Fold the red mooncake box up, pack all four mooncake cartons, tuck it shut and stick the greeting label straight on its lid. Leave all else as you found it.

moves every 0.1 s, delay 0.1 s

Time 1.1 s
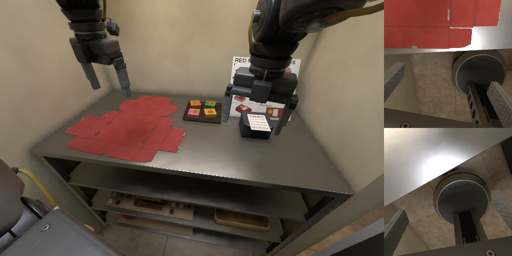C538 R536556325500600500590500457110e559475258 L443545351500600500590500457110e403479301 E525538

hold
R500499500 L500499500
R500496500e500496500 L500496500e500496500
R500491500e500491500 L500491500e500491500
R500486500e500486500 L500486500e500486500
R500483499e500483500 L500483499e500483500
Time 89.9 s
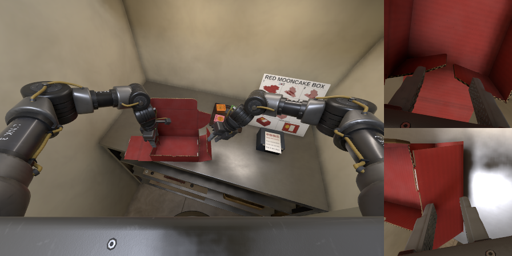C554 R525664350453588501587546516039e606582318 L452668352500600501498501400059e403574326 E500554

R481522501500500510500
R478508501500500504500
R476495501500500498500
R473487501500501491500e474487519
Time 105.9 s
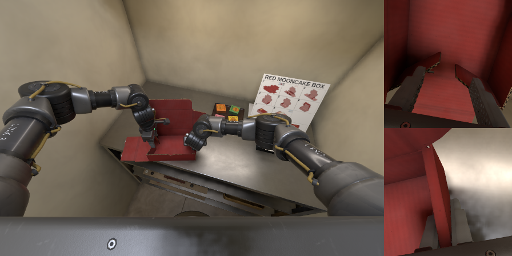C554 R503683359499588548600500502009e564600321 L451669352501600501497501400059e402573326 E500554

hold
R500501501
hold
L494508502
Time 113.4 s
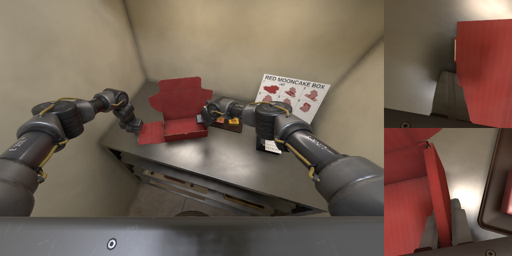C554 R517683396492587549599500516009e563591325 L419686374498600505600502492000e402586321 E500554

L504496502513500501500
L505496502513499500500
L505495502513496499500
L506494501513491498500
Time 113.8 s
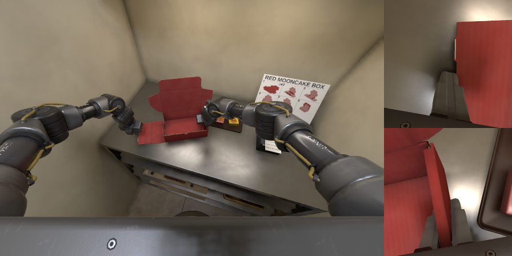C554 R518683396492587549599500516009e563591325 L419685374496598521600506494000e392587315 E500554

L507490501510486496500
L508488500505483494500
L508485501502482493500e495496499
L509483501500483492500
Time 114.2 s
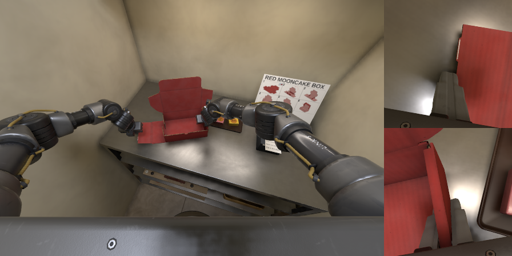C554 R518683396492587549599499516009e563591325 L420681374494594532599503511000e386588311 E500554

L511479503497489491500
L513475505493496489500
L516475505490502487500
L520477505488505485500
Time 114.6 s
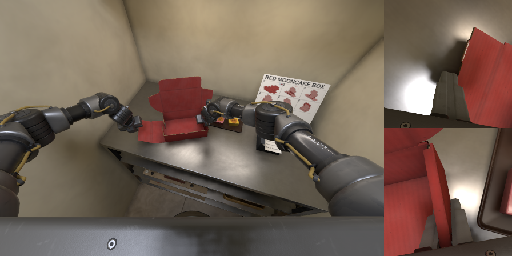C554 R518683396493587549599500516009e563591325 L422673374499596529596493526000e385585312 E500554

L524481505489506484500
L526482505490508484500
L527483505492511486500
L528483506495515489500
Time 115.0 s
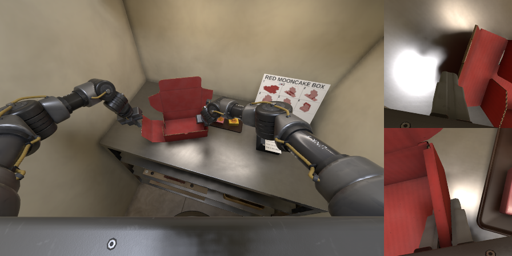C554 R518683396493587549599500516009e563591325 L430666375519597514595478521000e387581316 E500554

L531485507499518492500
L530487507502518495500
L521492505503512497500
L510497503
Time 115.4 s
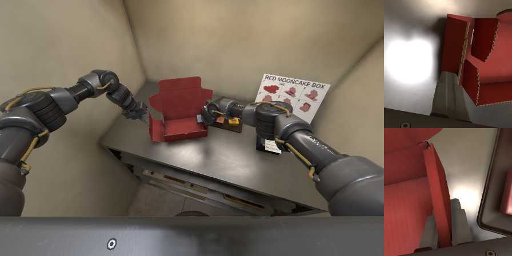C554 R517683396492587549599500516009e563591325 L440659377532595505595468501000e394577321 E500554

hold
hold
L499511502501499493540
L499521503502499486540
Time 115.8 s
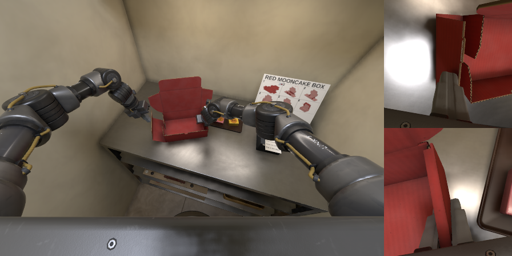C554 R518683396492587550599500516009e563591325 L443658377534594505594467496000e395577321 E500554

L501530503502499482540
L507530503503500482540
L513529503502500486540
L517524503502500490531
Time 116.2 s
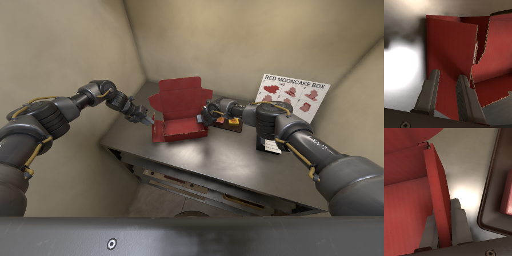C554 R518683396492586550599499516009e564591325 L444667378552585508586449496031e394585317 E500554

R500508500502500501500 L520510504
L523496504500500501500
L525487505499499508500e507488509
L528487504498499513500e514485514
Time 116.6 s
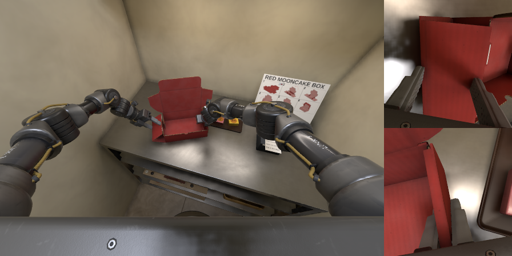C554 R518683396492586550599500516009e564591325 L449671379558581510581442496062e398590317 E500554

L528493504498498517500
L527499504499497518500
R499508500 L524504504500496519500
L522507503501496519500
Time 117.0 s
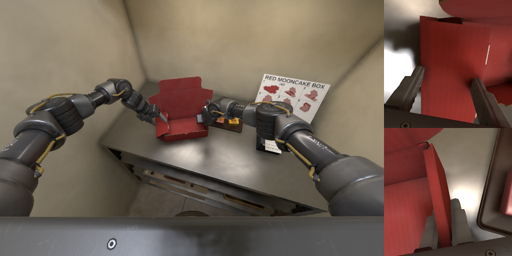C554 R518683396492586550599500516009e563591325 L457666381539592510592461499062e404584323 E500554

L519510503502495518500
R499508500 L516513503502494518500
L510518505504492517500
L506521507506492515500
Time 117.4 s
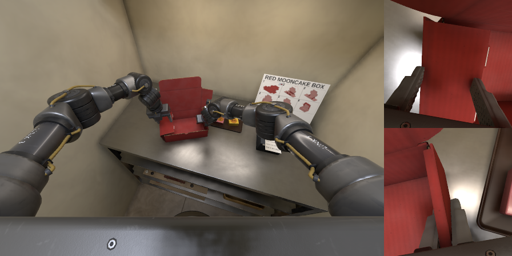C554 R518683396492586550599500516009e563591325 L462666382516598514599484504062e418581328 E500554

L502521507505494509500
R498508501
hold
hold
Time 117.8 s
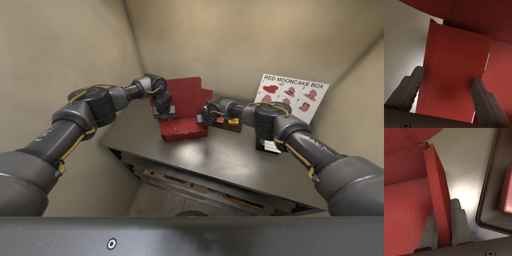C554 R517683397492586550599500515009e562592326 L463667384494598521599504512063e428581331 E500554

L500508503499501493500
L498500501498503490500
L493497499497506485500
L488497497497507483500
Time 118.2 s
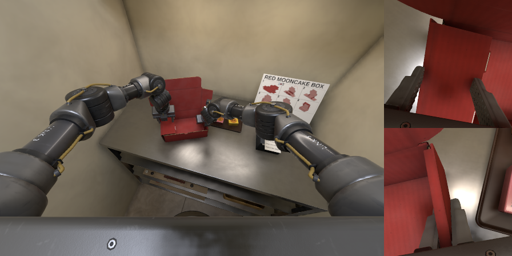C554 R517683396492586550599500515009e563591325 L463667383498598519599500511062e425580329 E500554

L490502496496507481500
L497507496496506482500
L508508500497504490500
L516508502499501501500
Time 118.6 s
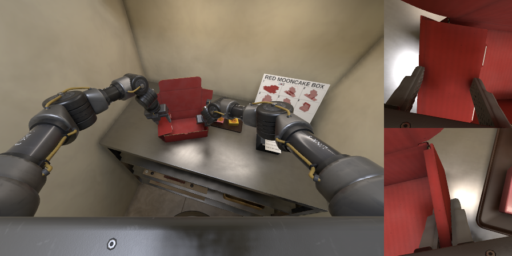C554 R518683396492586550599500516009e564591325 L461666381521597513598478503062e411582326 E500554

L517511504501497509500
L512516505503494514500e531501506
L505520506505492516500e532503505
L502522507506492515500
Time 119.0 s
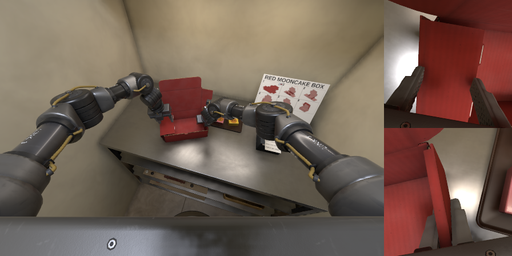C554 R517683396492586550599500516009e563592326 L464666382512598515599487505062e418581328 E500554

L501521507504495509500
hold
hold
R498508502 L502518506
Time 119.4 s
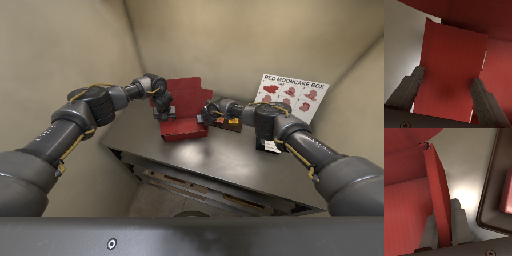C554 R517683397492586550599500516009e562592326 L464667384494598520599503511063e427580331 E500554

hold
L501518506
hold
hold
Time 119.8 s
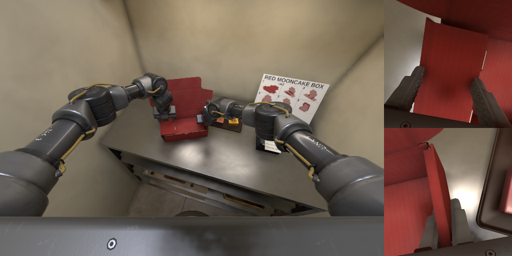C554 R518683397492586550599500516009e563592326 L464667384494598520599503511063e428580331 E500554

L500510504
L497501502
R498509502 L492492500498501497500
L485483499494503497500
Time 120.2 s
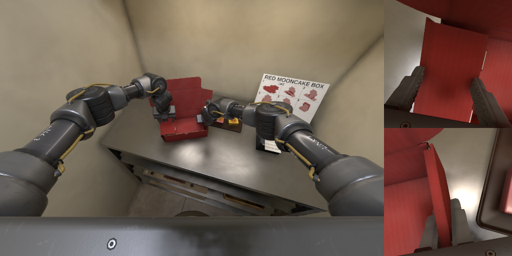C554 R517683396492586550599500516009e564591325 L464667383495598520599502511062e426580330 E500554

R499511501 L478477497490505498500
R500512500 L473479496487507498500e492473506
L465480495488507499500e486467506
R499513500 L457482495490506499500e476464503
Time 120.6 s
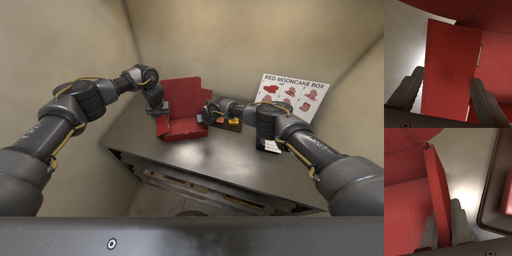C554 R517683396492586550599500516009e563591325 L457659381499600509600500505062e421574331 E500554

L450486493494505500500e464469497
L445491492496504500500e460473494
L444502492496504500500e464485491
L447511493494504499500e474497491
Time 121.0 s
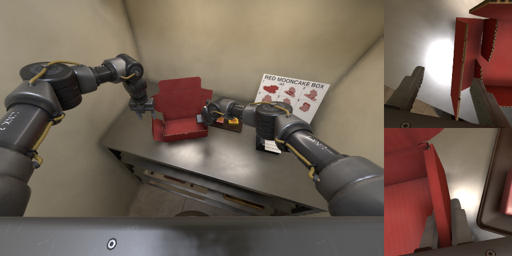C554 R517683396492586550599500516009e563592325 L439653378500600500600500498062e409562331 E500554

L465512497e487503496
hold
hold
L501501502
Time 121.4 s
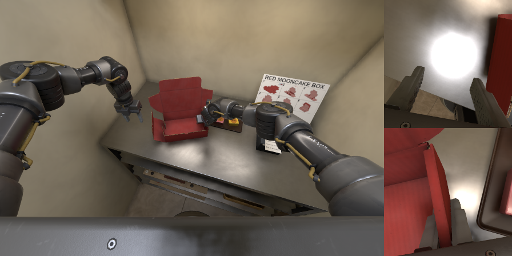C554 R518683396492586550599500516009e564591325 L425656375501600495600498494062e402561328 E500554

hold
hold
L507508503502498493500
L514513503504497486500
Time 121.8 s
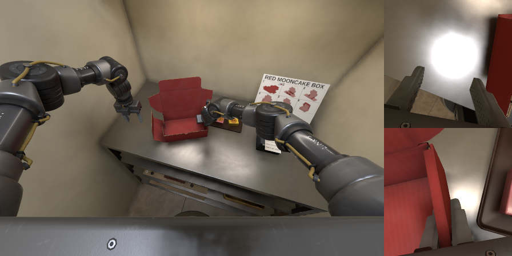C554 R517683396492586550599500516009e563592325 L424656375501600495600499495062e402561328 E500554

L518517502505496481500
L519517504506496480500
L522518505505497480500
L524520506504498481500
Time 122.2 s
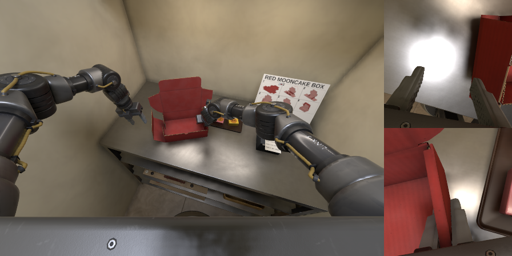C554 R518683396492586550599500516009e563592325 L431660375521598502598479498062e393567324 E500554

L526520507504499482500
L526521507504500483500
L526521507503500483500
L526520507503500484500
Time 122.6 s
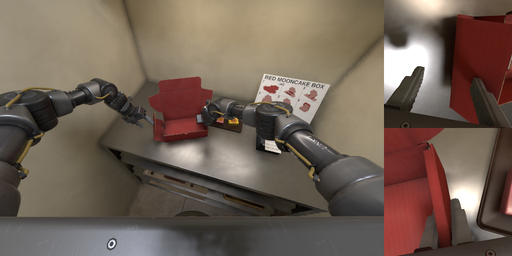C554 R517683396492586550599500516009e563592325 L440667377544590508590456498062e391577320 E500554

L527513507502500488500
L527504507501500494500
L527495507499500502500
L526492506498499509500
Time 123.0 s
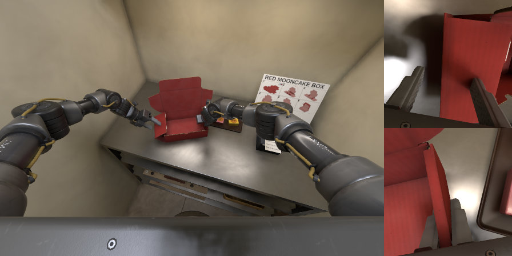C554 R518683396492586550599500516009e563592325 L450671379558581510582442496062e395584319 E500554

L528491507499499513500e522483517
R499513500 L528493507499498516500
L526497507499497516500
L523500507500497514500
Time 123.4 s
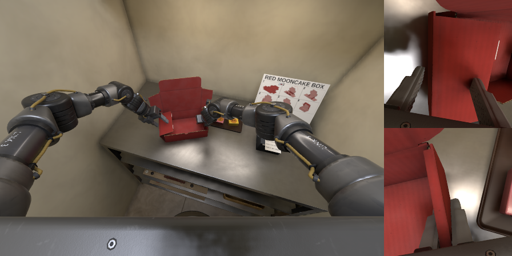C554 R517683396492586550599500516009e563592325 L460668380545589510589455498062e403579324 E500554

L514502505500498509500
hold
hold
hold
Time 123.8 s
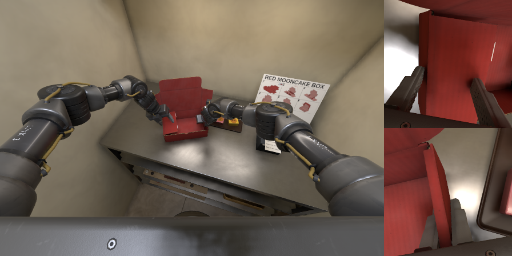C554 R517683396492586550599500516009e563592325 L465667381532594511594467501062e411577328 E500554

L501505503500499507500
L501507504501497514500
L500508505502495518500
L499509506503494518500
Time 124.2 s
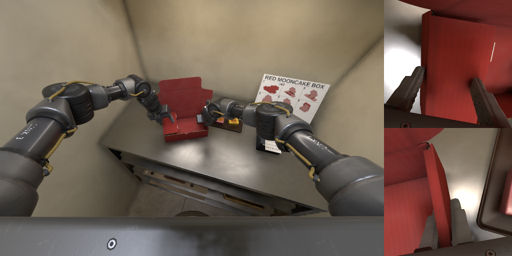C554 R518683396492586550599500516009e564592325 L466668381524596512597475503062e416576329 E500554

L497511508505493517500
L496511509506493516500
L496508507504495510500
hold
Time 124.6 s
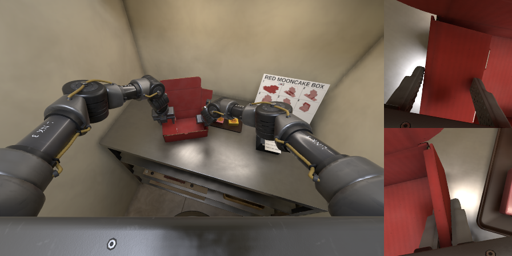C554 R517683396492586550599500516009e563592325 L465671383501598519599497511062e427576331 E500554

L499503503500499501500
hold
hold
L494509505507498501464
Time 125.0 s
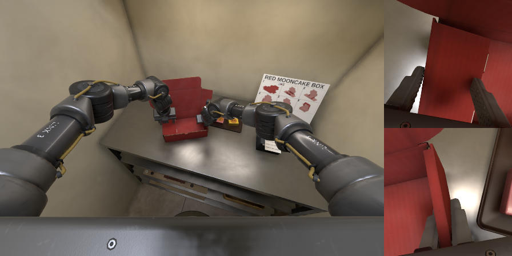C554 R517683396492586550599500516009e563592325 L465671384497598520599500513062e429577331 E500554

L489516506513497502500
L486520507517497502500e475513493
L488520508518499502500e482512494
L491517508516500503500e488512494
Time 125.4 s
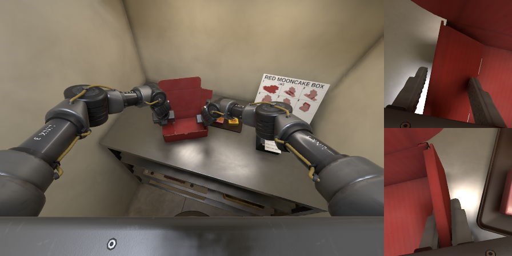C554 R517683396492586550599500516009e563592325 L462675385495594533599500516047e423580329 E500554

L494516507512500503500
L497512505507500502500
L496509504
hold
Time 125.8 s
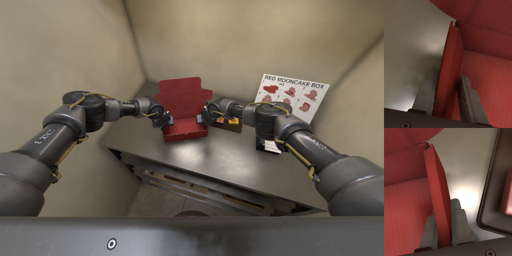C554 R517683396492586550599500516009e563592325 L460679387493587548599500516027e420584328 E500554

hold
hold
L494506502499499501490
L494506502499499501490
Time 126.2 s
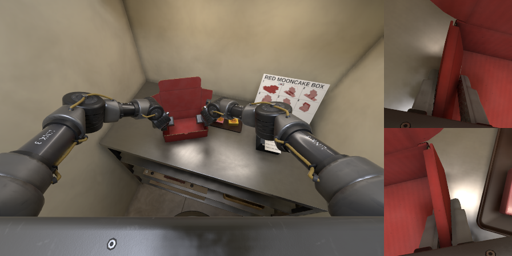C554 R517683396492586550599500516009e562592325 L460680387493586550599499516027e419584327 E500554

L493506502499500501481
hold
L494507502499500502500
L494508502
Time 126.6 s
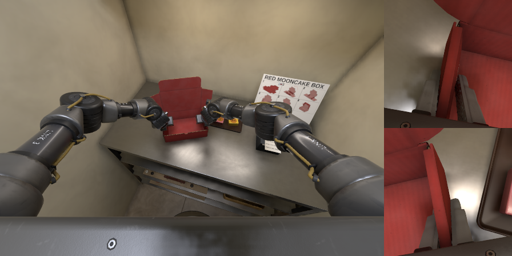C554 R517683397492586550599500516009e562592326 L460680387494586550599498516021e418584327 E500554

L496511502
L499514502
L499516502
L499518502499500500497
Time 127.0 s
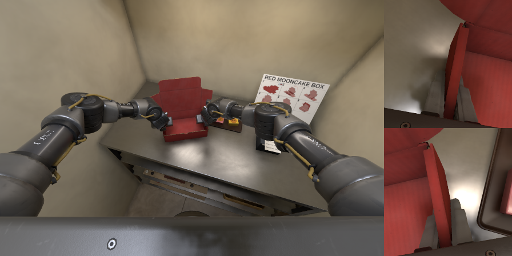C554 R517683397492586550599500516009e562592326 L458681387492586550599500516009e418584327 E500554

L500519502
L500519502
hold
hold
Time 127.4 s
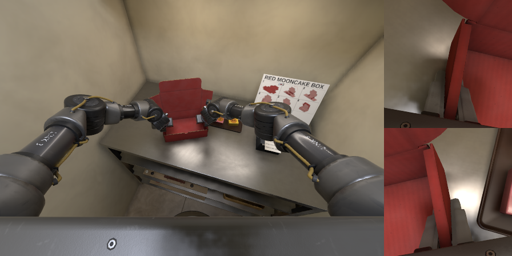C554 R517683397492586550599500516009e562592326 L458683388492586550599500516010e420586327 E500554

hold
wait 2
R499510501502500501525 L500512501499500500525
R500506501 L500509501
R501503500 L499506501
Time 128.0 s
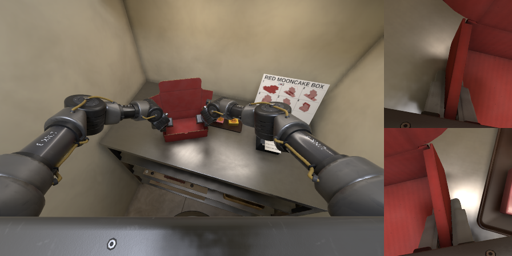C554 R517683397492586550599500516017e562592326 L458682387492586550599500516009e420586327 E500554

R502497499502499500500 L500500500499501500500
R503479494499495497500e515481508 L500479495496505502500e493481506
R503458488495490494500e519464514 L501457489492510503500e488464510
R503441484492487493500e518453517 L503441484490513504500e486453511
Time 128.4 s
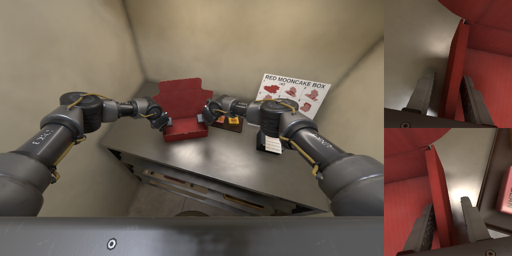C554 R518678394492587548598498519034e567589325 L458678384492588546599502512034e418584325 E500554

R506441479490486492500e517454514 L503441480488514505500e491454509
R517452475490489493500 L508452481489515505500
R531466472491493494500 L514466484490515504500
R545482469492497496500 L521481486492516503500
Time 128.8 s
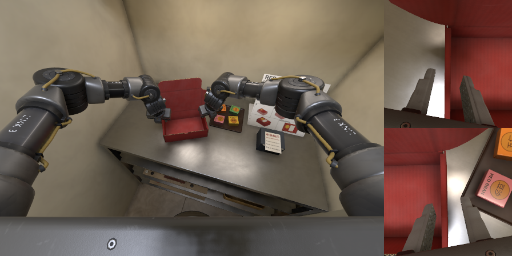C554 R522658386494593537593492535034e574573331 L460658378495593535599508493034e414567330 E500554

R551491467494499498500 L525490488494515502500
R554496465494501498500e552492488 L526495488495515502500
R554497465495501498500e551492485 L526497487495515502500
R552497466495501498500e548492483 L525497487495515502500
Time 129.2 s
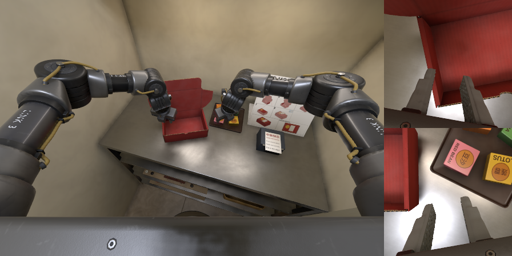C554 R538654375496595531593492537034e592568327 L467654374498596529596510475034e418563331 E500554

R552497466494501498500 L523497488495514502500
R553497466494501498500 L524497489495514502500
R554496466494501498500 L525497489495514502500
R554497465495501498500 L526497488495515501500
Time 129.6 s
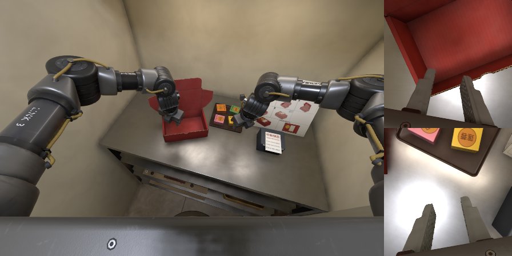C554 R561653361499597524593492536034e611565320 L478653369501598522588510454034e426561332 E500554

R554497465495501499500 L525496488495515501500e521493502
R552497466495501499500 L523496488495514502500
R549497468495501498500e536490469 L522496489496513502500
R532498479 L515498492497509501500
